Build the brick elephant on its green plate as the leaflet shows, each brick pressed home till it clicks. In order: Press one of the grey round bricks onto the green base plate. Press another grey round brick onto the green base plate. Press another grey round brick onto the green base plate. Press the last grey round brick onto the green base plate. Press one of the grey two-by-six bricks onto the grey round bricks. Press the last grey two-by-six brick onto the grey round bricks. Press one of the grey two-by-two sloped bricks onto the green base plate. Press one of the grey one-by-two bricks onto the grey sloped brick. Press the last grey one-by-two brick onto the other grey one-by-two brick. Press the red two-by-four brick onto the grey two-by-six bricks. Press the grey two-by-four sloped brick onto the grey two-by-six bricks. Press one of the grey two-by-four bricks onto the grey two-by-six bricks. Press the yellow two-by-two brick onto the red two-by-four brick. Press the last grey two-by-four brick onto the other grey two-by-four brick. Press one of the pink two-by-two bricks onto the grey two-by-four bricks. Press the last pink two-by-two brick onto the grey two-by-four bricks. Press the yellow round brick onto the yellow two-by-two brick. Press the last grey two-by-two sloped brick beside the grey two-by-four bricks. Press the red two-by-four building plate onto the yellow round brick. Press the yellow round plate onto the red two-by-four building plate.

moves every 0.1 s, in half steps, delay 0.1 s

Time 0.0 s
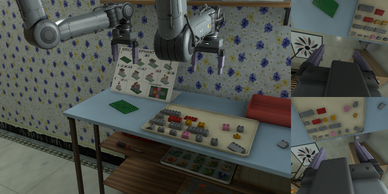C522 R558578508500600500587500451094e516533428 L474576543500600500587500452094e410534480

hold
B501503505
B503509516
B506518532
B509527547
B511534558
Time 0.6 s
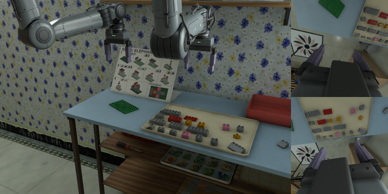C522 R542578526500600500592500462094e511533439 L454576552500600500592500462094e400534482

B511539565
B512540568
B512539567
B511536562
B509531553
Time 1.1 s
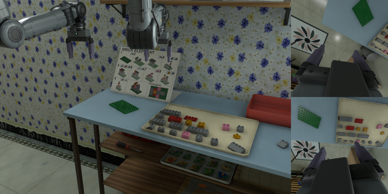C522 R502578559500600500599500484094e490533470 L411576564500600500599500484094e372534483

B507523541
B504514526
B502505510
hold
hold
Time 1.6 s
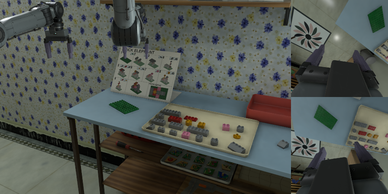C522 R486578569500600500600500492094e481533479 L395576566500600500600500492094e363534482

hold
hold
hold
hold
R500502500 L500502500
R500510500e500510500 L500510500e500510500
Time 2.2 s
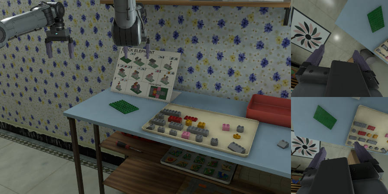C522 R486579569500600500600500492094e482533478 L395577566500600500600500492094e363534482

R500522500e500522500 L500522500e500522500
R500532498e500534500 L500532498e500534500
R500540500e500540500 L500540500e500540500
R500548500e500542500 L500548500e500542500
R500550500e500540500 L500550500e500540498
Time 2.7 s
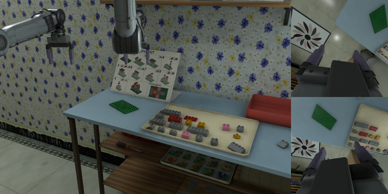C522 R486588569500600500600500492094e481542478 L395586566500600500600500492094e363543482

R500546500e500540500 L500546500e500540498
R500540500e500540500 L500540500e500540500
R500538500e500540500 L500538500e500540500
R500536500e500540500 L500536500e500540500
R500540500e500540500 L500538500e500540500
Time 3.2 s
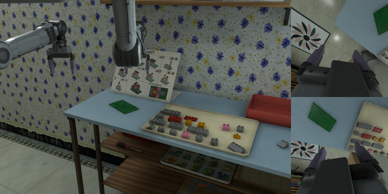C522 R486600569500600500600500492094e481553478 L395598566500600500600500492094e363554482

R500542500e500540500 L500542500e500540500
R500538500e500540500 L500540500e500540500
R500538500e500540500 L500538500e500540500
R500540500e500540500 L500538500e500540500
R500540500e500540500 L500540500e500540500
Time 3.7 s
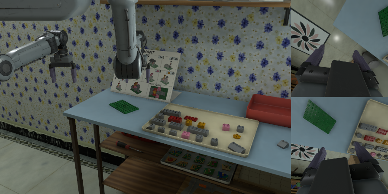C522 R486612569500600500600500492094e481564478 L395609566500600500600500492094e363565482

R500540500e500540500 L500542500e500540500
R500540500e500540500 L500540500e500540500
R500538500e500540500 L500538500e500540500
R500538500e500540500 L500538500e500540500
R500538500e500540500 L500538500e500540500
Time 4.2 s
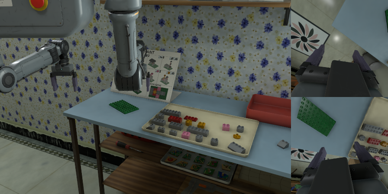C522 R486623569500600500600500492094e481575478 L395621566500600500600500492094e363576482

R500532500e500540502 L500532500e500540502
R500520500e500534502 L500520500e500534502
R500510500 L500510500
hold
hold
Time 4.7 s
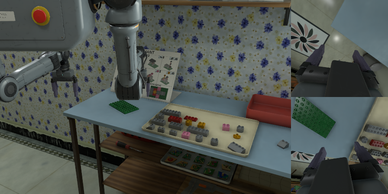C522 R486627569500600500600500492094e481582478 L395625566500600500600500492094e363583482

R500502500 L500502500
hold
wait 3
Re492500501
R504500500500496500460
R512498497500488500460
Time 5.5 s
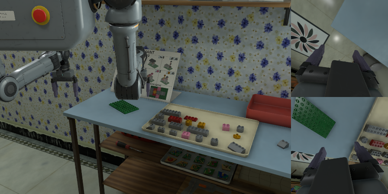C522 R487627569500600500600500495094e480582479 L395626566500600500600500492094e363583482

R523500491500476500460
R533508486500466500500
R540518483500458500461
R548524482500450500500
R552528481500444500500
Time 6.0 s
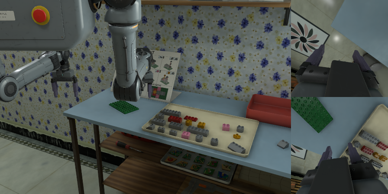C522 R496631565500600500596500528054e481582476 L395626566500600500600500492094e363583482

R552532479500442500500
R552534479500444500500
R552534479500444500500
R550532482500448500500
R542530485500456500500
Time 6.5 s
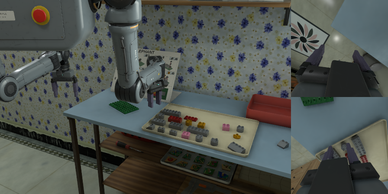C522 R512640559500600500565500576044e484583475 L395626566500600500600500492094e363583482

R533528488500466500500
R523526491500476500500
R513520494500486500500
R504510498500494500500
hold
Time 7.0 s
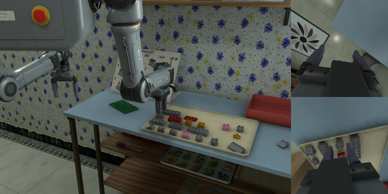C522 R516645557499600500551500586044e488582475 L395626566500600500600500492094e363583482

R500500500
hold
hold
R500512500500500498500
R500524500
R500528500
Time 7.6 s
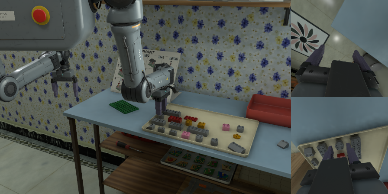C522 R516648557500600500552500586044e490582474 L395626566500600500600500492094e363583482

R500524500
R500516500
R500510500
hold
hold
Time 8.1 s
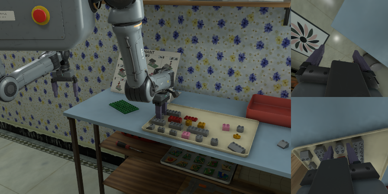C522 R516652557500600500552500586044e492582474 L395626566500600500600500492094e363583482

R500500500500500500460
R500502500500500500460
R500502500500500500460
hold
R500498500500500500464
hold
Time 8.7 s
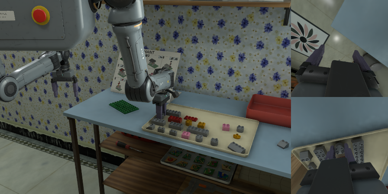C522 R516652557500600500552500586030e492582474 L395626566500600500600500492094e363583482

hold
hold
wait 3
R498484502
R493466505500502500500
R478462515500506500500
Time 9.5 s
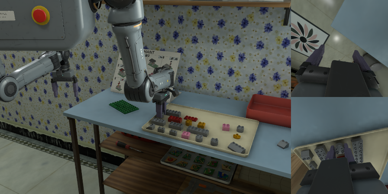C522 R515648558500600500552500585030e490582474 L395626566500600500600500492094e363583482

R463466527500510500500
R446476539500514500500
R434488549500518500500
R426496554500520500500
R422502554500520500500
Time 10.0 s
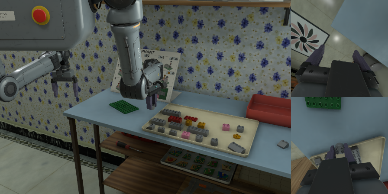C522 R500643569500600500564500577030e486581481 L395626566500600500600500492094e363583482

R424504554502520500500
R428506553502520502500
R437508546500518502500
R448510537500514500500
R463514525500510500500
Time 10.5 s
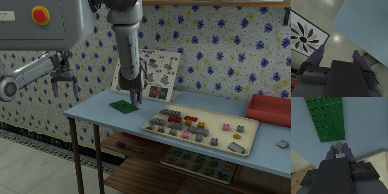C522 R480646583500600500577500564030e483577493 L395626566500600500600500492094e363583482

R478514515
R491508507502502500500
R496502502
hold
hold
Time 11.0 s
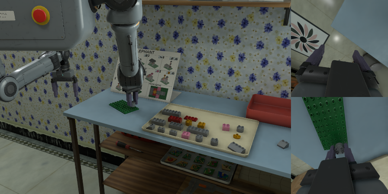C522 R478647584500600501578499563030e482576495 L395626566500600500600500492094e363583482

hold
hold
R502500500
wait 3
R500502500
R500506498
R500510498
R500514500
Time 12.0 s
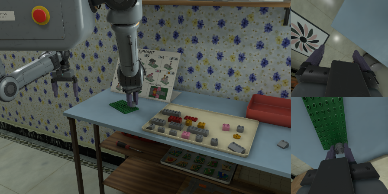C522 R479648584500600501578499563030e483576495 L395626566500600500600500492094e363583482

R500514500
R500510500
R500508500
R500508500
R502508498
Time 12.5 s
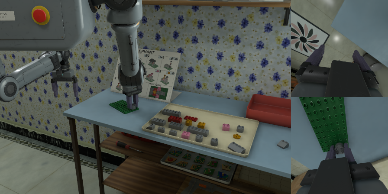C522 R479651584500600501578499563030e483575496 L395626566500600500600500492094e363583482

R501510496
R501514496
R501518494498500500500
R501516494
hold
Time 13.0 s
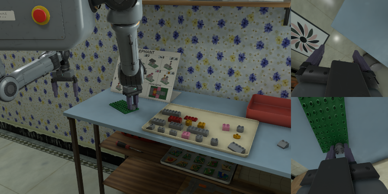C522 R479652584500600500578500563030e483575496 L395626566500600500600500492094e363583482

hold
R501508496
R502502500500500500510
hold
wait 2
R500500500
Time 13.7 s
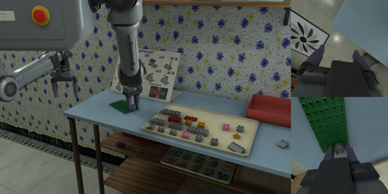C522 R479652584500600500578500563040e483575497 L395626566500600500600500492094e363583482

hold
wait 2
R500480500
R503460496500502500504
R514454486500506500500
R529458470500508500500
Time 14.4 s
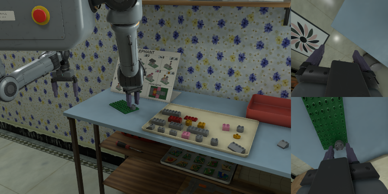C522 R481644582500600500580500560040e482576493 L395626566500600500600500492094e363583482

R546470452500514500500
R561484438498518500500
R570494431498520500500
R572500431500522500500
R572502429500522498500
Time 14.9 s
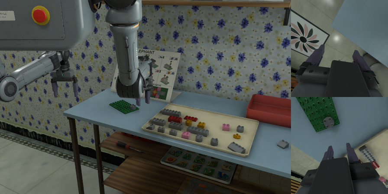C522 R499640564500600500589500545044e483582477 L395626566500600500600500492094e363583482

R572504429500522498500
R572502429500522500500
R572502429498522500500
R570502431498522500500
R572502431500522500500
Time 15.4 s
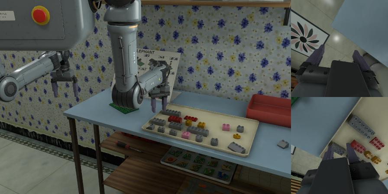C522 R516641546500600500596500527044e481584464 L395626566500600500600500492094e363583482

R572504429500520500500
R572504429500520498500
R570502431500522498500
R570502431500522500500
R572502429500522500500
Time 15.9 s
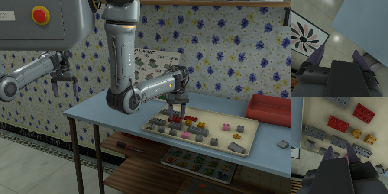C522 R538642524500600501600500505044e478584458 L395626566500600500600500492094e363583482

R572500431498522500500
R572502431498520500500
R572502431500520498500
R570502429500522498500
R568502431500522500500
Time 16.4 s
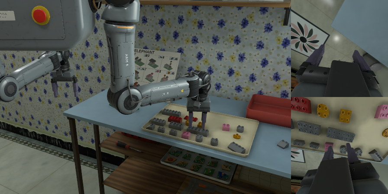C522 R556642507500600500599500486044e479584459 L395626566500600500600500492094e363583482

R561506440500518500500
R552508451498514498500
R536512463498510498500
R523514477500508500500
R511510491500504500500
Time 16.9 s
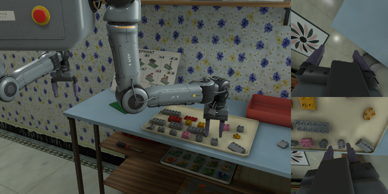C522 R569645494500600500596501473044e485584460 L395626566500600500600500492094e363583482

R502504498
hold
hold
R500512502
R500524502
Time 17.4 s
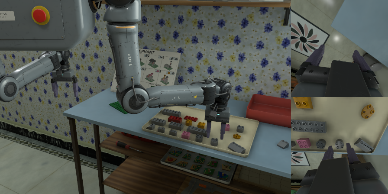C522 R569647494500600500596500473044e486584460 L395626566500600500600500492094e363583482

R500528500
R500524500
R500518500
R500510500
R500504500
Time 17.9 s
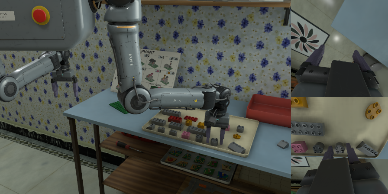C522 R569652494500600500596500473044e487584459 L395626566500600500600500492094e363583482

R500502500
R500500500500498500460
R500500500500498500460
R500500500500500500460
R500500500500500500460
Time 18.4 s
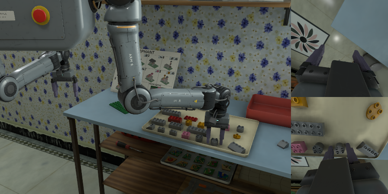C522 R569652494500600500597500474030e487584459 L395626566500600500600500492094e363583482

R500500500500500500469
hold
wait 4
R498480502
R495462505500502500500
R480456517500504500500
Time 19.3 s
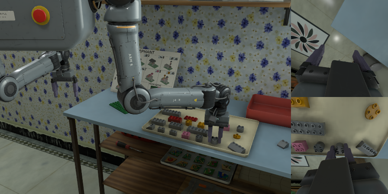C522 R568647495500600500596500473030e486584459 L395626566500600500600500492094e363583482

R464460533500506500500
R444472549500510500500
R433484559500514500500
R425494562500514502500
R426500566500514502500
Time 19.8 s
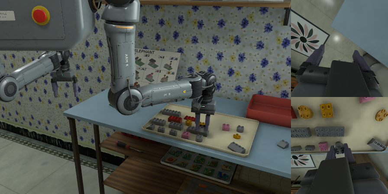C522 R553641508500600500593500464030e478584457 L395626566500600500600500492094e363583482

R424502566500514500500
R424500566500514500500
R424500566500514500500
R426500568502514502500
R426500566502514502500
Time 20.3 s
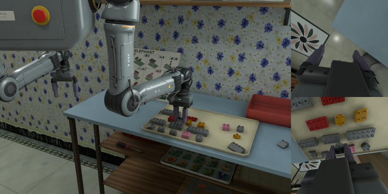C522 R530641528500600500587500450030e477584454 L395626566500600500600500492094e363583482

R424500566500514500500
R424500566500512500500
R426500566500512500500
R424500568500514502500
R424500568500514502500
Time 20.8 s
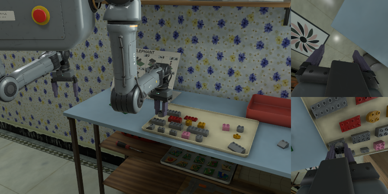C522 R511642545500600499580499440030e482584459 L395626566500600500600500492094e363583482

R424498566502514500500
R426498566502514500500
R426500566500514500500
R424500566500514500500
R424500566500514502500
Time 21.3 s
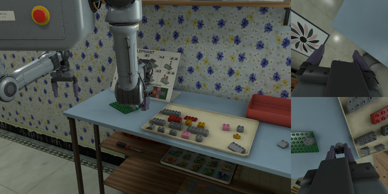C522 R490642563501600500571499430030e482583474 L395626566500600500600500492094e363583482

R425502564500514502500
R434504557502512500500
R445506547502510500500
R462512531
R476514521500504500500
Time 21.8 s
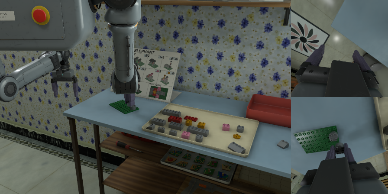C522 R473643578500600500564500423030e476579488 L395626566500600500600500492094e363583482

R489510509
hold
hold
hold
R502512500500498500500
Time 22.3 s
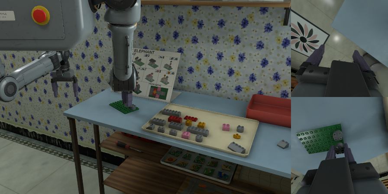C522 R472645579500600500563500422030e475578490 L395626566500600500600500492094e363583482

R502524500
R502524502
R502518502
R502514502
R502510500
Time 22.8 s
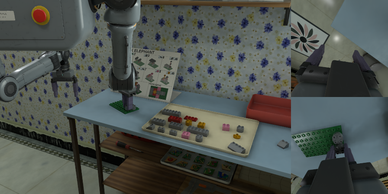C522 R472650579500600500563500423030e474577491 L395626566500600500600500492094e363583482

R500508500
R500506500
R500508500
R500512498
R500516496
R499518494
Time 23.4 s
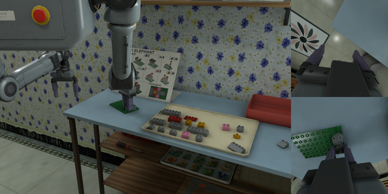C522 R472651579500600500563500423029e474577491 L395626566500600500600500492094e363583482

R501516494
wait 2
R500508496
R500502498500500500510
R500502500
hold
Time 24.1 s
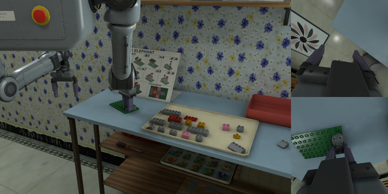C522 R472652579500600500563500423035e474577491 L395626566500600500600500492094e363583482

hold
hold
hold
R500478500
R504456498500500500504
R516450486500498500500
